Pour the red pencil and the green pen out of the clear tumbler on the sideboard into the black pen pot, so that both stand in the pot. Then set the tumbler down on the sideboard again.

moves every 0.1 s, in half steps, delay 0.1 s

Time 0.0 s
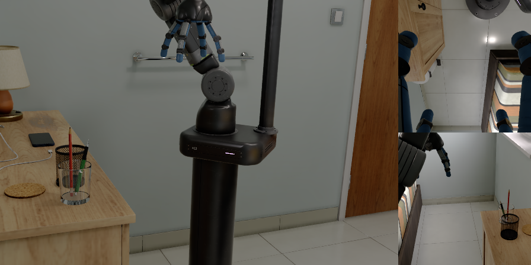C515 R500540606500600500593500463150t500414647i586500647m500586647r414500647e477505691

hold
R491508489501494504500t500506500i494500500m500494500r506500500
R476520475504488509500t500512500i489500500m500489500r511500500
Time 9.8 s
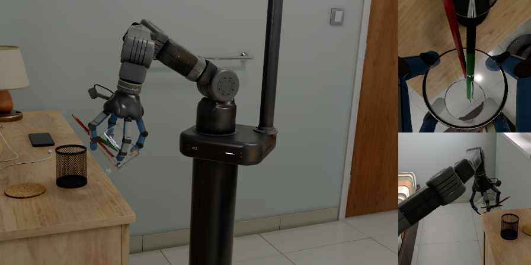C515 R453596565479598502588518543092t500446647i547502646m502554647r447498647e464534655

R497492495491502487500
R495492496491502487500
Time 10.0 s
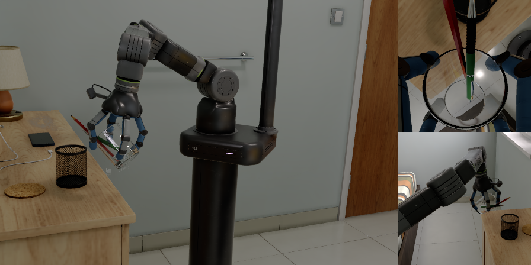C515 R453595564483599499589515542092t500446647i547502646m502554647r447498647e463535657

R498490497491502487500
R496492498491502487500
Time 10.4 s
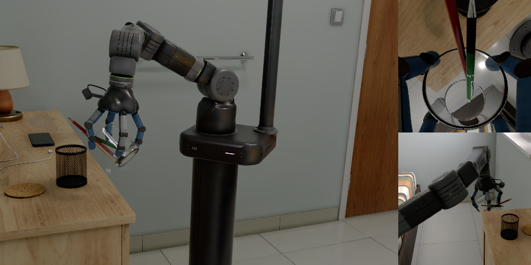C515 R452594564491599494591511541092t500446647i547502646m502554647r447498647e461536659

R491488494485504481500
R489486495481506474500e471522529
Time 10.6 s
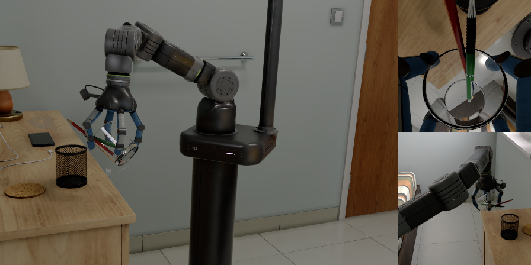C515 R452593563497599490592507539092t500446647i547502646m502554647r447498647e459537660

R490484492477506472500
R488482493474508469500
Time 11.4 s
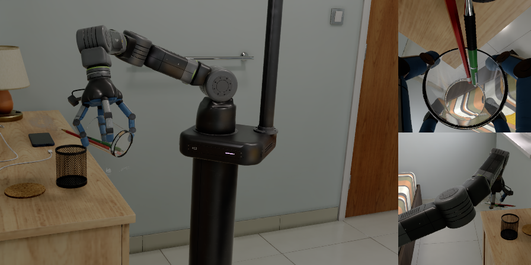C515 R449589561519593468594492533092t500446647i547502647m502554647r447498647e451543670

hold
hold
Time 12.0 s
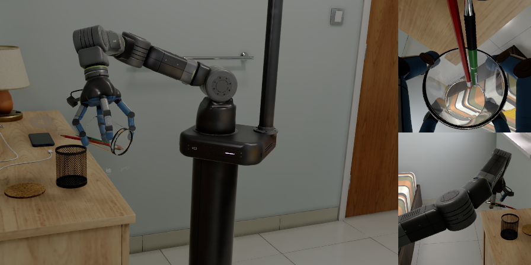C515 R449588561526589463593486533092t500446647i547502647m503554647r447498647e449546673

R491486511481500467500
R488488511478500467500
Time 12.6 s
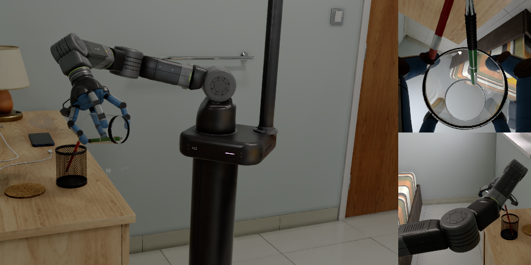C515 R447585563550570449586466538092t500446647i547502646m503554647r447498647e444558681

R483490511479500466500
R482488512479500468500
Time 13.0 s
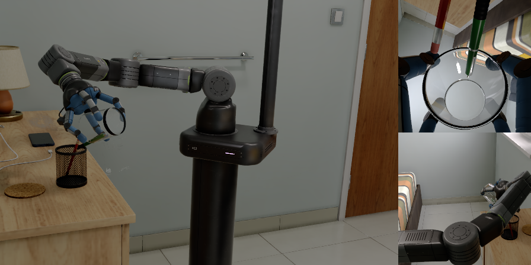C515 R444582565562552441579455542092t500446647i547502646m503554647r448498647e442567684

R472470519488498479500
R474474515489500481500
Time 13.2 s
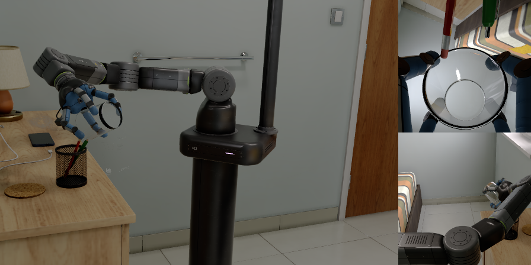C515 R441579567565546439576452544092t500446647i547502646m503554647r448498647e442569685

R484484508
R493492504496500493500
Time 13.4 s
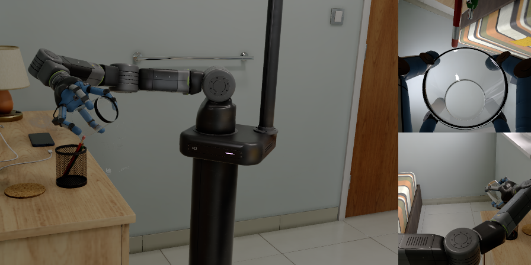C515 R439577568567541438573449546092t500446647i547502646m503554647r448498647e441571685

hold
hold
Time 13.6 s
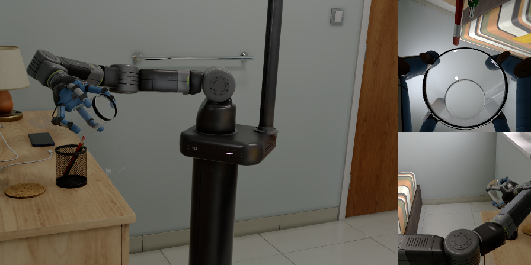C515 R439577568568540438572449546092t500446647i547502646m503554647r448498647e441571685

hold
R508492494502498511500
R516484487503496519500i491495499m488479496
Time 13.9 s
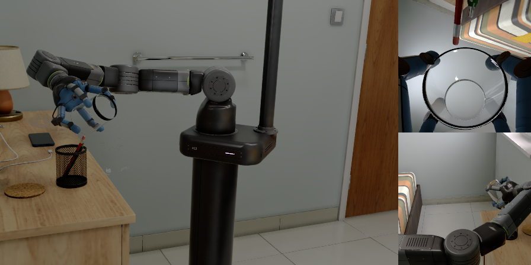C515 R439577568568540438572449546092t500446647i547502646m503554647r448498647e441571685

R524476479505492533500
R523476473505492540500
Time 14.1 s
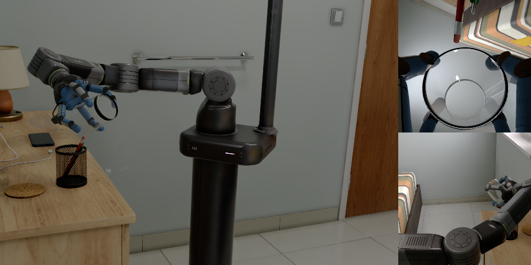C515 R441576567566545439575453547092t500446647i547502646m503554647r448498647e442567683

R521478469507490546500
R515484468507490546500
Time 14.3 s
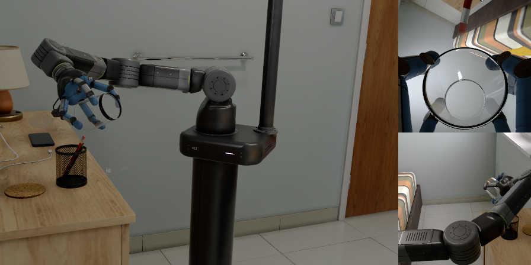C515 R443574564561554442579463548092t500446647i547502647m503554647r448498647e443561680

R511492469508490545500
R506496469507490546500
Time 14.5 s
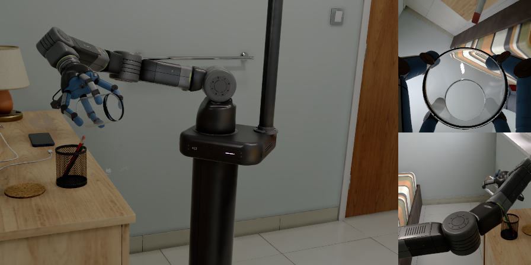C515 R444573562554564445582473550092t500446647i547502647m503554647r448498647e445556676

R502500467507490546500
R498506468508490548500
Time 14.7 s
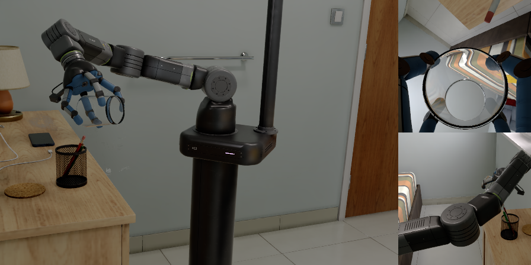C515 R444573559546572449584484552092t500446647i547502647m503554647r448498647e447551673

R495510467507492546500
R492514469507492546500
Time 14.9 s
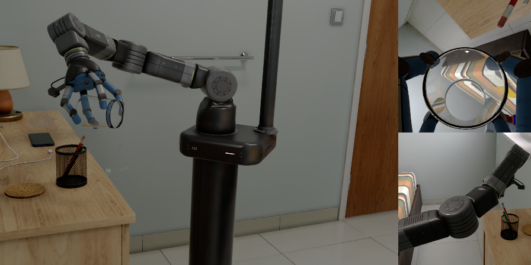C515 R444574556537579452583495555092t500446647i547502647m503554647r448498647e450548669

R490518471507490546500
R490520471507490546500
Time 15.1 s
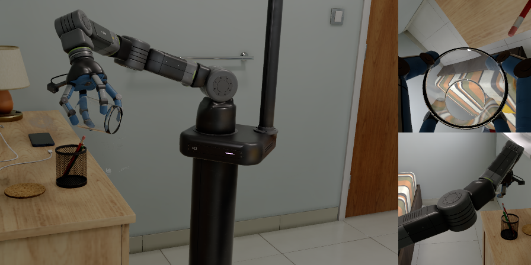C515 R443576553526585454582505557092t500446647i547502647m503554647r448498647e452545666

R488524472507490546500e522484471
R488526474507490546500
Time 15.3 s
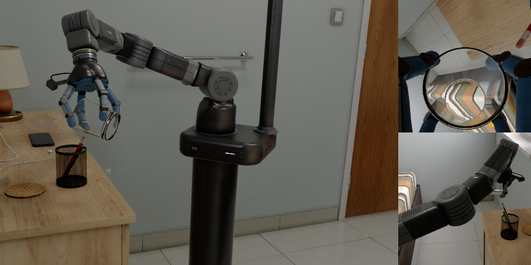C515 R441578551515589457579516560092t500446647i547502647m503554647r448498647e454543664

R486530476508490545500
R486530478507490546500
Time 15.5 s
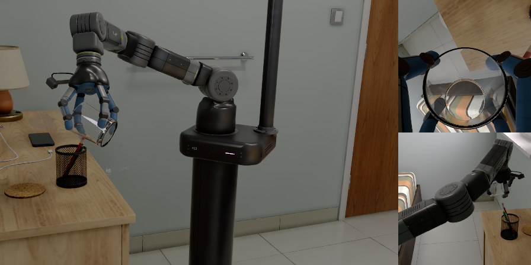C515 R440581549504591459574525563092t500446647i547502647m503554647r448498647e456542662

R487534477507490546500
R489534481507490546500
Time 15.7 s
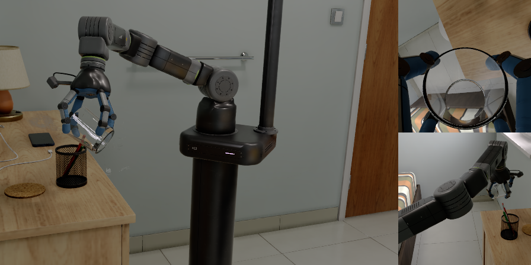C515 R438584547492592461568534566092t500446647i547502647m503554647r448498647e457541660

R491536482507490546500
R490536485507492546500
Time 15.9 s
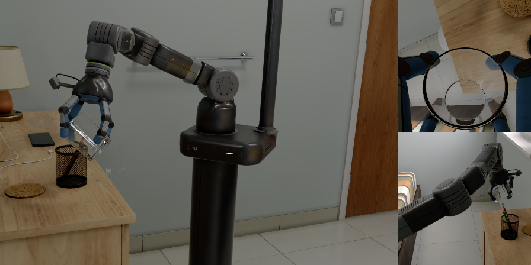C515 R437587545481591462560541569092t500446647i547502647m503554647r448498646e459539659

R491538487507490546500
R491538487508490545500
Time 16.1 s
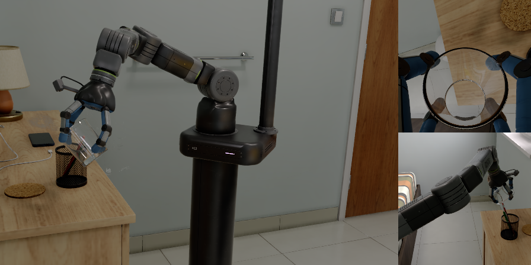C515 R436590543469588464552548571092t500446647i547502647m503554647r448498646e460538657

R491540489508490545500
R495540489507490546500
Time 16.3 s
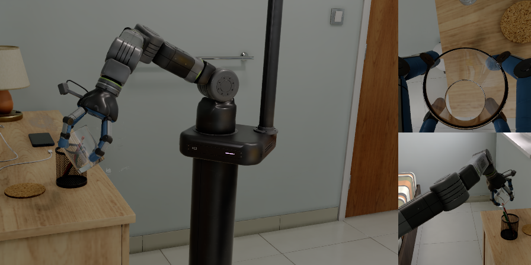C515 R434593542458583465542553574092t500446647i547502647m503554647r448498646e462537656

R496542493507490546500e516498480
R498542494507490546500e514502478
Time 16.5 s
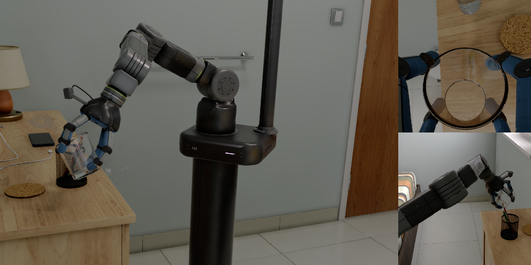C515 R434597541447577465532556576092t500446647i547502647m503554647r447499646e464537654

R498542497507490546500
R501546497508490545500
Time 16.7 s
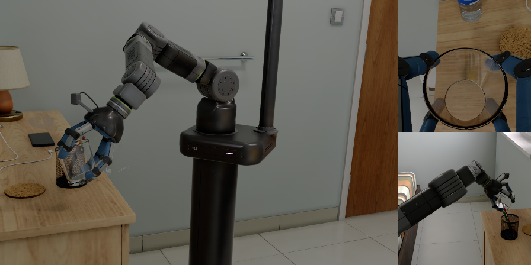C515 R433601541438570465522559578092t500446647i547502647m503554647r447499646e465537652

R501550497506492537500t499505500i491496499m488478496r521512496
R502552499504494528500
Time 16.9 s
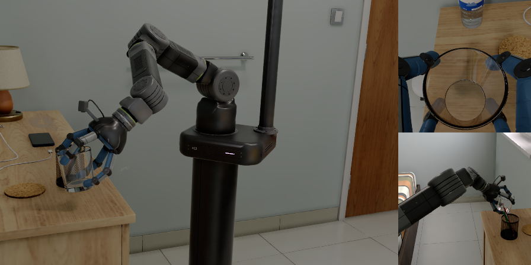C515 R433605541430562464511559580092t500446647i547502647m503554647r447499646e467538649

R500548500
R501540502
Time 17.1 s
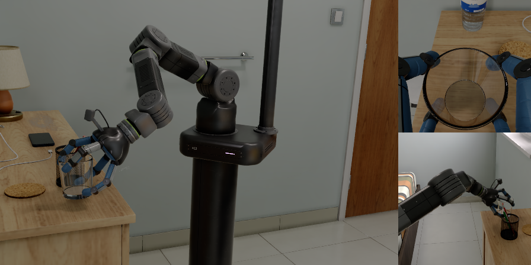C515 R433609540426556463504559581092t500446647i547502647m503554647r447498647e467540647

R498526501
hold
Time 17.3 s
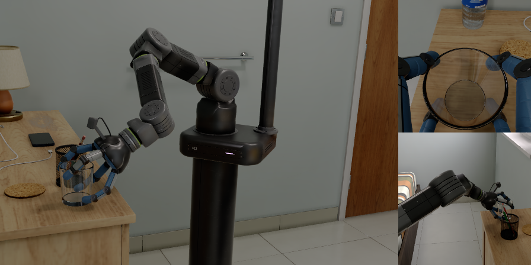C515 R433613540425555463504559581092t500446647i547502647m503554647r447498647e467541646

hold
hold
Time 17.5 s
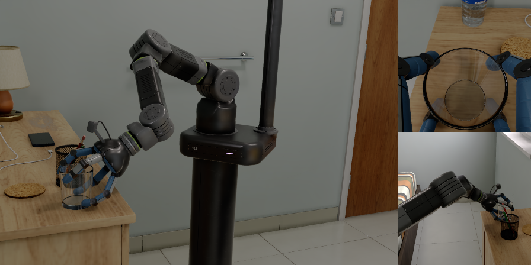C515 R432614540425555463504559581092t500446647i547502647m503554647r447498646e467542646

R500498500t499504500i494497499m496483498r516505498
R500496500t500501500i498499500m497494500r505503500
R500494500t500499500i501500500m500501500r499500500
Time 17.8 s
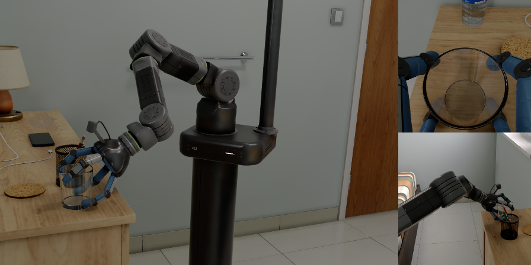C515 R432614540425555463504559581092t500446647i548502647m503554647r447498647e467542646

R500490500t500499500i501500500m499501500r499500500
R501484502t500498500i502499500m499501500r498500500
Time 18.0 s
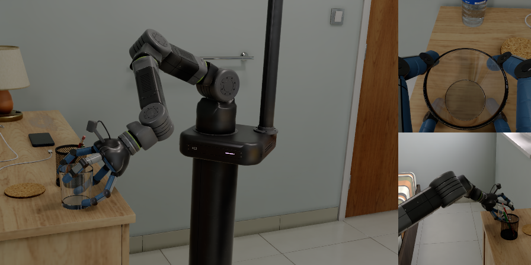C515 R432613540425555463504559581095t500445647i548503647m503556647r445498647e467541646

R507474503t500497500i503499500m500501500r498500500
R524456511t500494500i508499500m499505500r495501500
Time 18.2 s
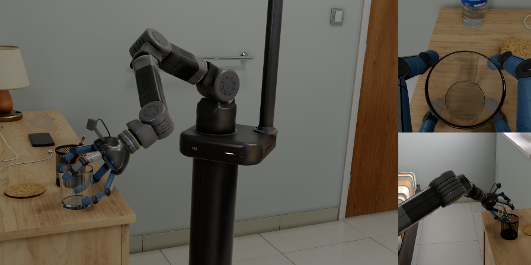C515 R433611541425555463504559581097t500444647i550503647m503557647r444498647e467540647

R545440521t500489500i519498500m498511500r489502500
R564430532i521497499e513446527
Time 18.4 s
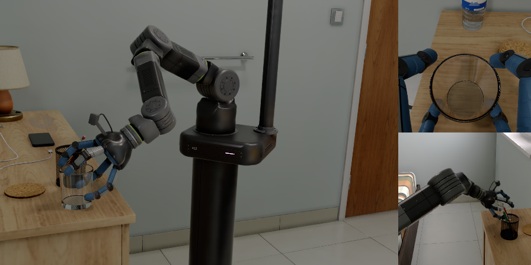C515 R436606542425555463504559581106t500439647i557502647m502561647r440499647e468536649

R576426538i512498500m498506500e517444529
R583428541i503499500
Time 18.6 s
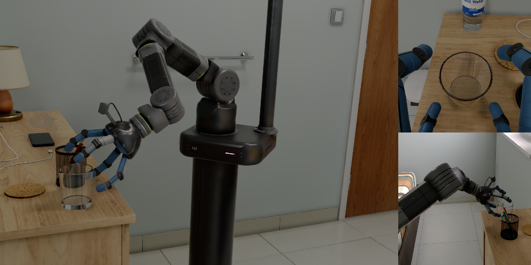C515 R442600545425555463504559581117t500434647i569500647m501566647r434500647e469531651

R584430540i498500500
R571442534
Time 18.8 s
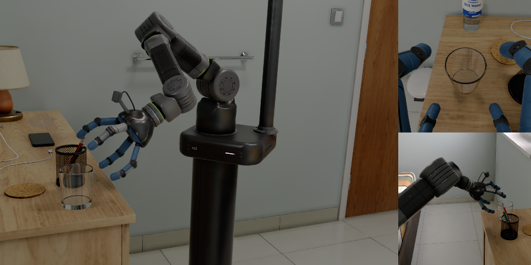C515 R450593549425555463504559581118t500433647i568500647m500567647r434500647e472526654

R555456526
R530476516
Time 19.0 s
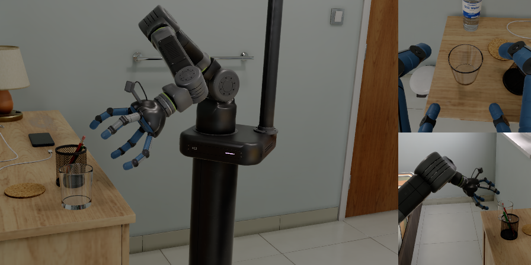C515 R455589552425555463504559581118t500433647i567500647m500567647r433500647e474522656

R514490507
hold
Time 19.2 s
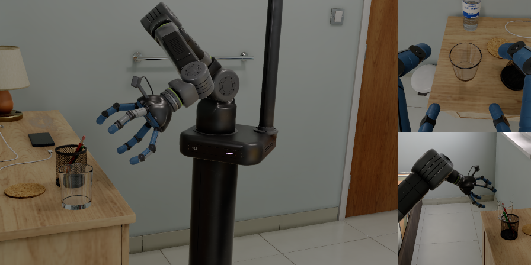C515 R457587553425555463504559581118t500433647i567500647m500567647r433500647e475521657

hold
hold
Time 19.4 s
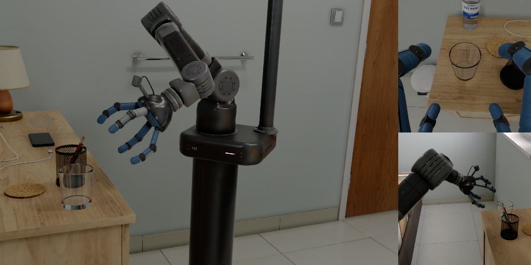C515 R457587553425555463504559581118t500433647i567500647m500567647r433500647e475521656

hold
hold
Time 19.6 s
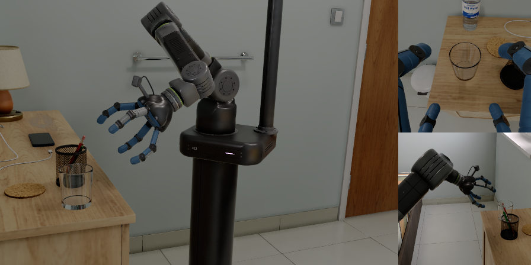C515 R457587553425555463504559581118t500433647i567500647m500567647r433500647e475521656

hold
hold
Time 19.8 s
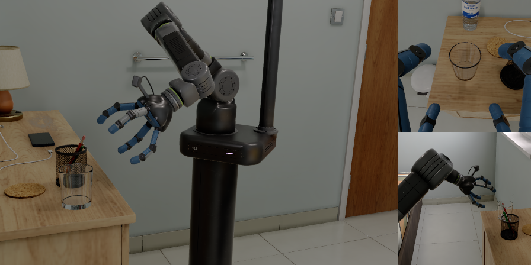C515 R457587553425555463504559581118t500433647i567500647m500567647r433500647e475521656

hold
hold
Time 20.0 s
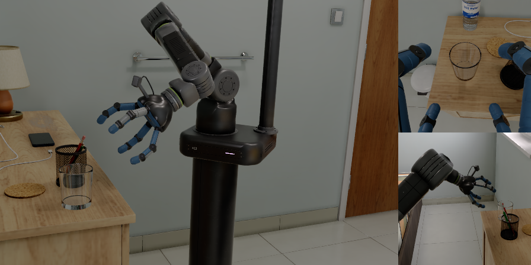C515 R457587553425555463504559581118t500433647i567500647m500567647r433500647e475521656

done
